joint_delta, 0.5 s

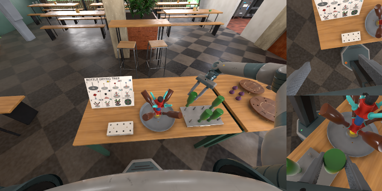R joints 89 54 -119 65 -44 79 -121, 580 -427 233, -29 50 -82, 88 48 -1, 52. L joints -9 138 32 102 140 -94 32, 447 357 724, 0 0 -100, 0 -100 0, 128. Torso joints 878. Base. Camera 132 -7 818, 64 -4 -77, -7 -100 0

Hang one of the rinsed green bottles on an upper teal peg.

R642456465639458456839486 L500500500501500501500500 B500500500
